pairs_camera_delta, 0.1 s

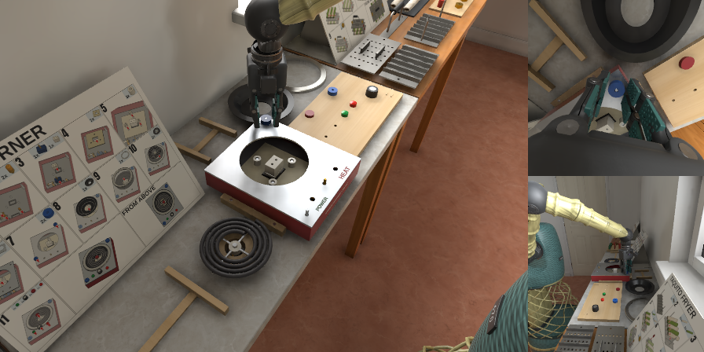R 4 -142 919, -1 68 73, 100 -6 6, 32. Camera 664, 1 -67 -74

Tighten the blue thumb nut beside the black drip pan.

position x=+0 y=+0 z=+0 rotation rx=+0.2 ry=-18.2 rz=-19.9
